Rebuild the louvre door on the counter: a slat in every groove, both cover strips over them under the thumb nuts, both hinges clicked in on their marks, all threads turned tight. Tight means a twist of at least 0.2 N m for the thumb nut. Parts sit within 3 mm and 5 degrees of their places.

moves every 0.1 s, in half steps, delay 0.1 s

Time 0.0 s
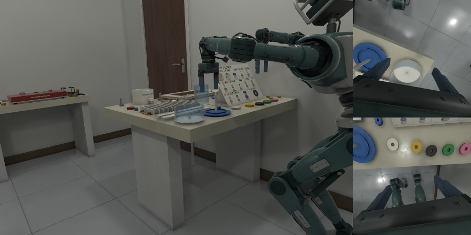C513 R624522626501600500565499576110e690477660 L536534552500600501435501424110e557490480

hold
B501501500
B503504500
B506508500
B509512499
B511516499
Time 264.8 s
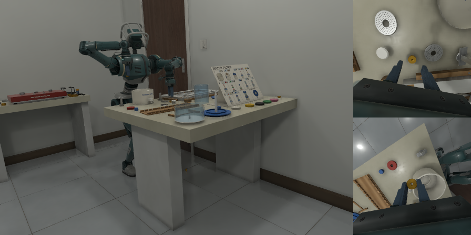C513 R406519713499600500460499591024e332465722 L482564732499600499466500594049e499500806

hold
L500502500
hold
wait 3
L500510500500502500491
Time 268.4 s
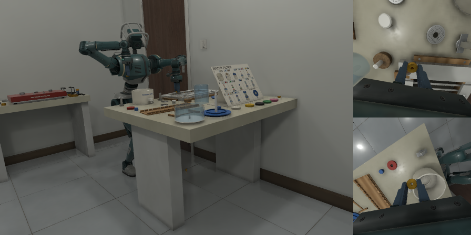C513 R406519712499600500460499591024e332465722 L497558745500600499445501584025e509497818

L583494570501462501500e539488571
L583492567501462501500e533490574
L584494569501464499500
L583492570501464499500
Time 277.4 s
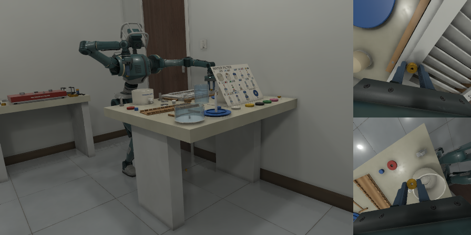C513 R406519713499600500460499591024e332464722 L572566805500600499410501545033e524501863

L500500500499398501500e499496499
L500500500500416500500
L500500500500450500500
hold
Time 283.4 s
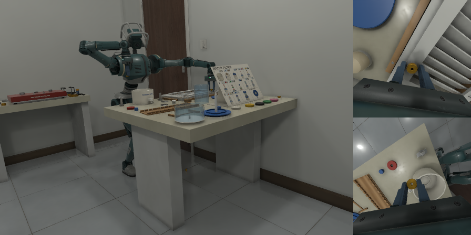C513 R406519713499600500460499591024e332464722 L572566805500600498411500545033e524502863

L499500499500398500500
L500500500500416500500
L501500501500450500500
hold
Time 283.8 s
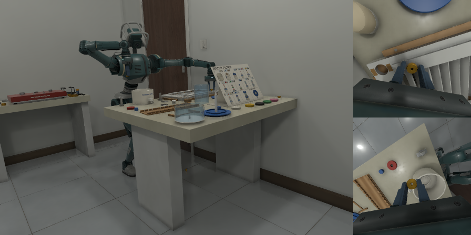C513 R406519713499600500460499591024e332464722 L572566805500600498402500480033e524501863

L500500500500496500500
L500500500
hold
L500500500500506500467
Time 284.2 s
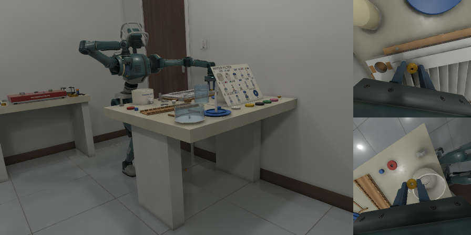C513 R406519713499600500460499591024e332464722 L572566805500600498403500476033e524501863

Re501500501 L500500500500534500500e500494497
L500500500500564500500
L500500500500592500500
L500500500500606500500
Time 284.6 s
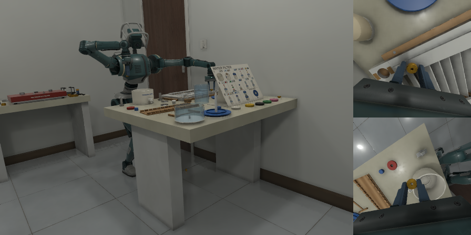C513 R406519713499600500460499591024e332464722 L572566804500600498400500507033e524501863

L500500500500614500500e500500503
L500500500500614500500
L500500500500616500500
L500500500499616499500e501500501
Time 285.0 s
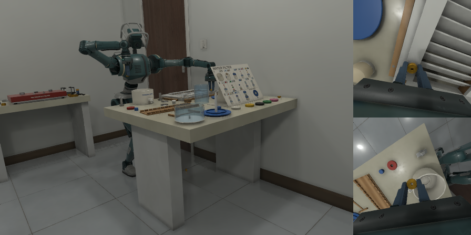C513 R406519713499600500460499591024e332464722 L572566805499600499436501577024e524502863

L500500500499616499500
L500500500499616499500
L500500500499616499500
Re501500501 L500500500499616499500e500498500
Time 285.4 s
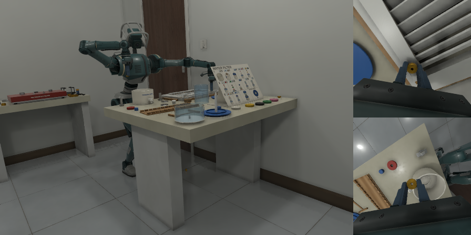C513 R406519713499600500460499591024e332464722 L572566805499600499514501599024e524502863

L501500499499616499500
L501500499499616499500
L501500499499616499500
L500498500500616500500e500498503
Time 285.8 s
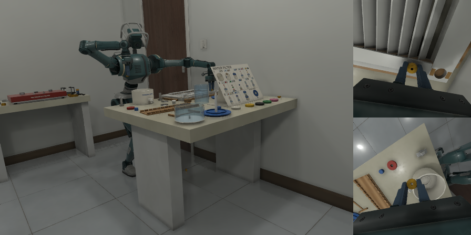C513 R406519713499600500460499591024e332464722 L572566805500600499583501556024e524502863

L500498500500614500500
L499498499500616500500
L499498499499616499500
L499498499499616499500e501496501
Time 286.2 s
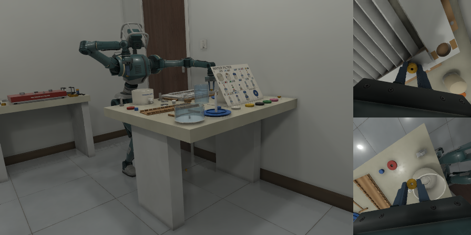C513 R407519713499600500460499591024e332464722 L572566805500600499597500477024e524503863

L499498499500614500500
L499498499500616500500
L499498499499616499500
L499498499499616499500e501496501
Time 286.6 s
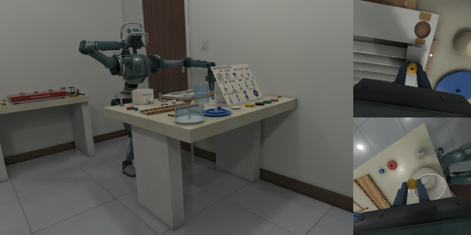C513 R407519713499600500460499591024e332464722 L572566805500600499549499413024e524503863

L499498499499616499500
L499498499500614500500
L499498499500602500500
L499498499500578500510
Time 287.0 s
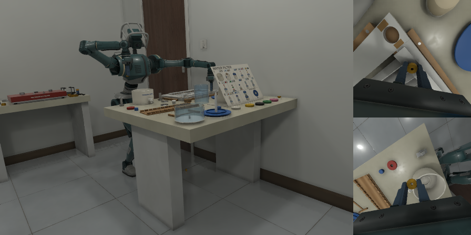C513 R407519713499600500460499591024e332464722 L572566805500600499470499405024e524503863

L499498499500518500509
L499500501500456500500e500494503
L500502503500412500500
L501500501500392500500
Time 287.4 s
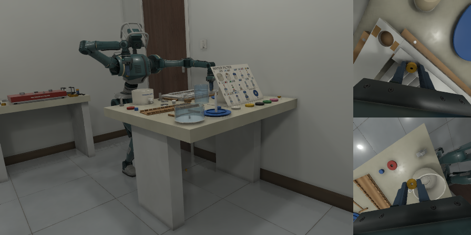C513 R406519713499600500460499591024e332464722 L572566804500600499470499405033e524503863

L500500500500386500500
L500500500500384500500e501498499
L500502500500384500500
L500500500500384500500
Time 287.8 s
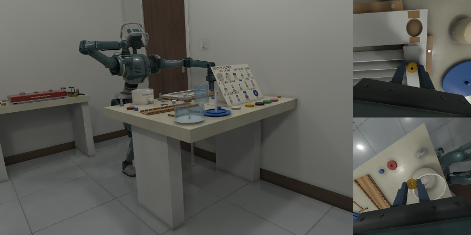C513 R406519713499600500460499591024e332464722 L572566805500600499549499413033e524503863

L500500500499386501500e501496499
Re500506497 L500500500499386501500
L500500500500384500500
L500500500501384501500e500496497
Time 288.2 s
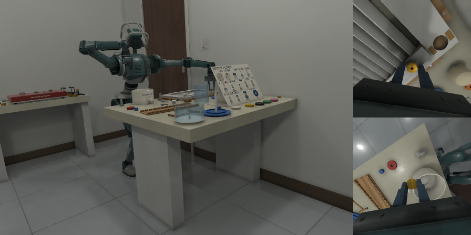C513 R406519713499600500460499591024e332464722 L572566804500600498597500477033e524503863

L500498500501384501500
L500500500500386500500
L500502500500386500500
L501500501500384500500e500494503
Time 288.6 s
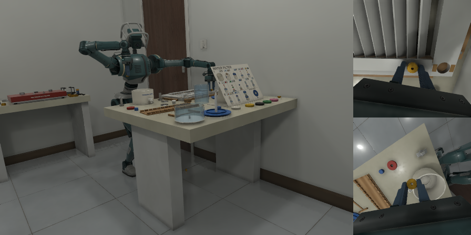C513 R406519713499600500460499591024e332464722 L572566804500600499576501565033e524503863

L500500500500384500500
L500498500500384500500
L500500500499386501500
L500500500499386501500e501496501
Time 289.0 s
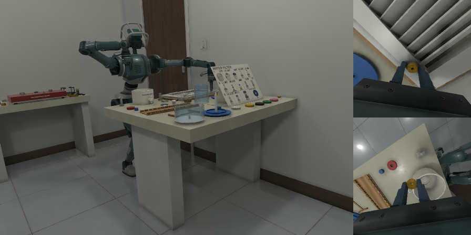C513 R406519713499600500460499591024e332465722 L572566804500600499514501599033e524502863

L500500500500384500500
L500500500500384500500
Re500500500 L499502501500386500500e500496500
L499500501500384500500
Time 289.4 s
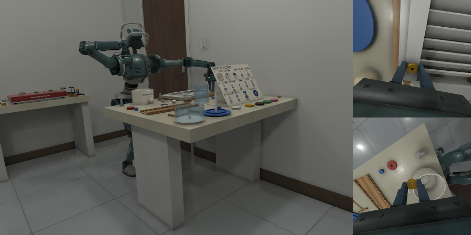C513 R406519713499600500460499591024e332465722 L572566805500600498436501577033e524502863

L500498500500384500500
Re500500500 L500500500499388501500e500496497
L500500500499400501500
L500498500500416500500
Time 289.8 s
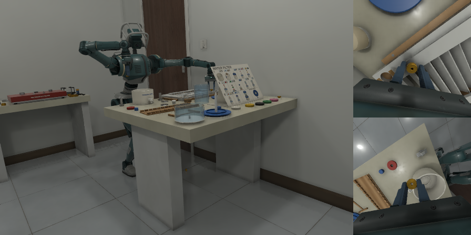C513 R406519713499600500460499591024e332465722 L572566805500600498400500507033e524501863

L500500500500450500500
hold
L500500500500498500500
hold
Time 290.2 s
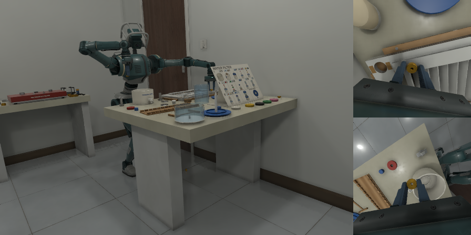C513 R406519713499600500460499591024e332465722 L572566805500600498403500477033e524501863

L500500500500506500467
L500500500500532500500
L500500500500564500500
L499500499500592500500
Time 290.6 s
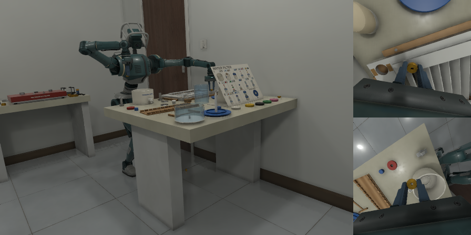C513 R406519713499600500460499591024e332465722 L572566805500600498400500492025e524501863

L500500500500606500500e501498499
L499500499500614500500
L499500499500614500500
L499500499500614500500
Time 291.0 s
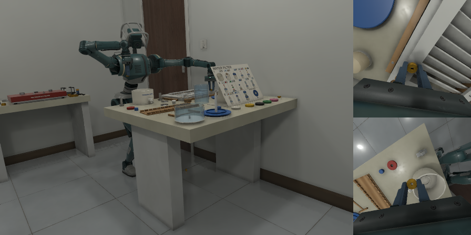C513 R406519713499600500460499591024e332464721 L572566805500600498422501563024e524501863

L499500499499616499500e501500501
L499500499499616499500
L499500499499616499500
L499500499500614500500e500500500
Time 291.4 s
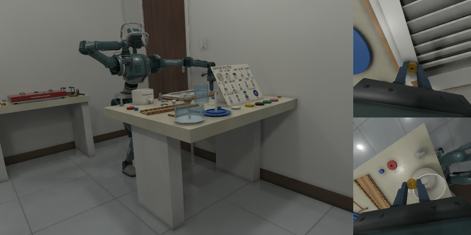C513 R406519713499600500460499591024e332464721 L572566805500600499493501600024e524502863

L499500499500616500500
L499500499500616500500
L500500500500614500500
L500500500500614500500e500498500
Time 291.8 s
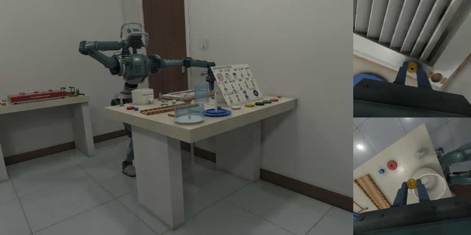C513 R406519713499600500460499591024e332464722 L572566805500600499569501572024e524503863

L500500500500616500500
L500500500499616499500
L500500500499616499500
L500500500500616500500e500496500
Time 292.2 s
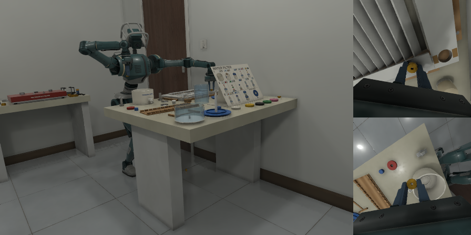C513 R406519713499600500460499591024e332464722 L572566805500600498600500498024e524503863

L500500500500616500500
L500498500500616500500
L500498500500614500500
L500498500499614499500e501498501
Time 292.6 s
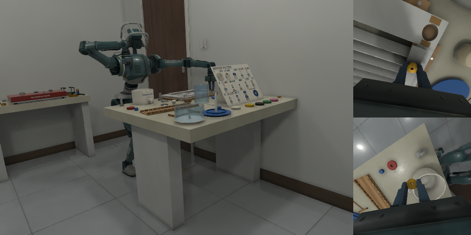C513 R406519713499600500460499591024e332465722 L572566805499600499566499425024e524503863

L500498500499616499500
L500498500499616499500
L500498500499612499500
L500498500499602499500e501498501
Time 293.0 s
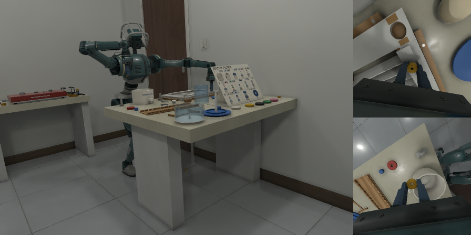C513 R407519713499600500460499591024e332465722 L572566805499600499490499401024e524503863

L500498500499578499510
L500498500500518500509
L500500500500456500500
L500502500500412500500
